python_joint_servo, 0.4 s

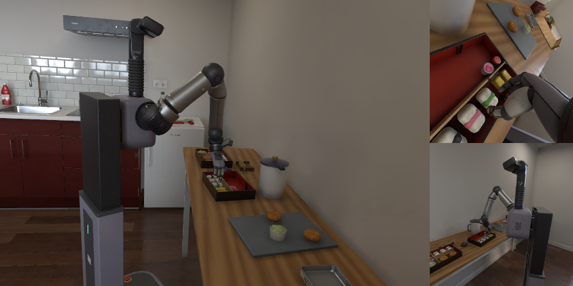R joints 140 19 8 128 111 45 -9, 356 -219 70, 9 23 -97, -36 -90 -24, 23, tips 12 15 104, 12 64 105, 5 36 62, -8 34 55. Torso joints 819. Base. Camera -490 -1211 557, 61 75 -25, 78 -62 7
arm.servo_j([2.451, 0.339, 0.131, 2.238, 1.935, 0.792, -0.162])
arm.gripper.move(0.023)
arm.move_thumb(0.012, 0.015, 0.104)
arm.move_index(0.012, 0.064, 0.105)
arm.move_middle(0.005, 0.036, 0.062)
arm.move_ring(-0.008, 0.034, 0.055)
torso.move(0.819)
base.move(0.000, 0.000, 0.000)

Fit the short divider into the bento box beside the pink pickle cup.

arm.servo_j([2.494, 0.353, 0.141, 2.250, 1.959, 0.826, -0.196])
arm.move_index(0.013, 0.063, 0.105)
